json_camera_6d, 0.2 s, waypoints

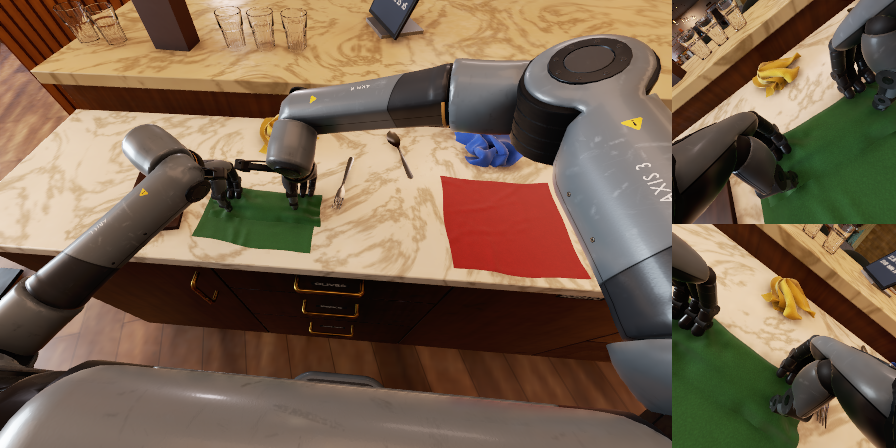R -94 -63 642, -7 68 73, 8 -73 68, 27, tips 17 25 124, 25 68 125, 6 68 125, -15 69 121. L -249 -58 638, 5 68 74, -8 74 -67, 26, tips 17 -25 124, 25 -68 124, 6 -68 125, -14 -68 121. Base. Head 5 56. Camera 529, 0 -56 -83
{"right": {"position": [-0.094, -0.063, 0.642], "rotation": [-0.994, -0.106, -0.004, 0.075, -0.730, 0.680], "gripper": 0.027, "thumb": [0.017, 0.025, 0.124], "index": [0.025, 0.068, 0.125], "middle": [0.006, 0.068, 0.125], "ring": [-0.015, 0.069, 0.121]}, "left": {"position": [-0.249, -0.058, 0.638], "rotation": [0.996, 0.021, -0.091, -0.077, 0.737, -0.671], "gripper": 0.026, "thumb": [0.017, -0.025, 0.124], "index": [0.025, -0.068, 0.124], "middle": [0.006, -0.068, 0.125], "ring": [-0.014, -0.068, 0.121]}, "base": [0.000, 0.000, 0.000], "head": [0.083, 0.974]}

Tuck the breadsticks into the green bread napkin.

{"right": {"position": [-0.095, -0.066, 0.644], "rotation": [-0.994, -0.106, -0.004, 0.075, -0.730, 0.679], "gripper": 0.027, "thumb": [0.017, 0.024, 0.124], "index": [0.025, 0.068, 0.125], "middle": [0.006, 0.068, 0.125], "ring": [-0.015, 0.069, 0.121]}, "left": {"position": [-0.249, -0.062, 0.641], "rotation": [0.996, 0.020, -0.092, -0.077, 0.738, -0.670], "gripper": 0.026, "thumb": [0.017, -0.025, 0.124], "index": [0.025, -0.068, 0.124], "middle": [0.006, -0.068, 0.124], "ring": [-0.015, -0.068, 0.121]}, "base": [0.000, 0.000, 0.000], "head": [0.083, 0.974]}
